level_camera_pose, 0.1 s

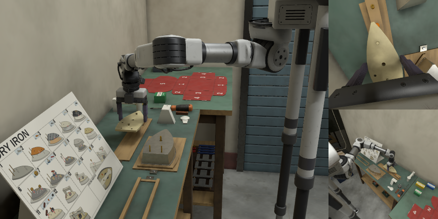R -141 528 1298, -1 100 0, 98 1 -19, 91. Base. Camera 1399, -1 36 93, 100 3 0
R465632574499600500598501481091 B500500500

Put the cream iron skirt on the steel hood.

R473629563500600500598500481081
